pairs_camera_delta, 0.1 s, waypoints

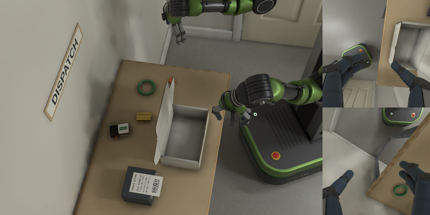R 56 -327 1798, 9 47 88, 44 77 -46, 100, tips 0 -59 145, 12 58 147, -12 58 147. L 243 39 1460, 9 47 88, -97 -14 18, 64, tips 0 41 146, 12 -39 146, -12 -39 146. Base. Camera 2437, -9 -47 -88

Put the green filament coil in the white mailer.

R: position x=+0 y=+1 z=-1 rotation rx=+0.1 ry=+0.2 rz=+0.8 grip=-1 thumb thumb_x=+0 thumb_y=+0 thumb_z=+0 index index_x=+0 index_y=+0 index_z=+0 middle middle_x=+0 middle_y=+0 middle_z=+0 | L: position x=+0 y=+1 z=+0 rotation rx=-0.3 ry=+0.1 rz=+0.6 grip=-1 thumb thumb_x=+0 thumb_y=-1 thumb_z=-1 index index_x=+0 index_y=+0 index_z=+0 middle middle_x=+0 middle_y=+0 middle_z=+0 | base forward=+76 left=+125 turn_left=-8.4
